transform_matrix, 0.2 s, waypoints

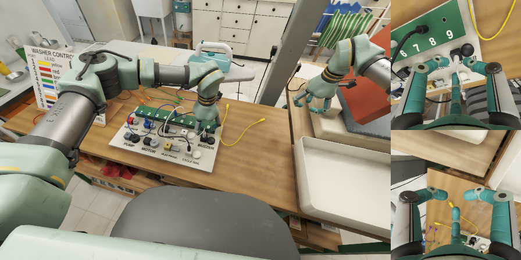R 634 -385 962, 15 -4 -99, -90 42 -15, 34, tips 0 -25 133, 22 12 133, -22 12 132. L 509 19 908, -1 1 -100, -1 -100 -1, 32, tips 0 24 147, 20 -12 147, -21 -12 147. Base. Camera 103 7 1407, 62 7 -78, 12 -99 0
right matrix: -0.421 -0.895 0.148 0.634 -0.907 0.419 -0.045 -0.385 -0.022 -0.153 -0.988 0.962; gripper: 0.034; thumb: 0.000 -0.025 0.133; index: 0.022 0.012 0.133; middle: -0.022 0.012 0.132
left matrix: 1.000 -0.005 -0.006 0.509 -0.005 -1.000 0.008 0.019 -0.006 -0.008 -1.000 0.908; gripper: 0.032; thumb: 0.000 0.024 0.147; index: 0.020 -0.012 0.147; middle: -0.021 -0.012 0.147
base: 0.000 0.000 0.000

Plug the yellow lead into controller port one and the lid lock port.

right matrix: -0.411 -0.900 0.144 0.634 -0.911 0.410 -0.041 -0.385 -0.022 -0.148 -0.989 0.962; gripper: 0.033; index: 0.021 0.011 0.132
left matrix: 1.000 -0.004 -0.007 0.509 -0.004 -1.000 0.008 0.019 -0.007 -0.008 -1.000 0.973; gripper: 0.034; thumb: 0.000 0.025 0.147; index: 0.021 -0.012 0.147; middle: -0.022 -0.013 0.147
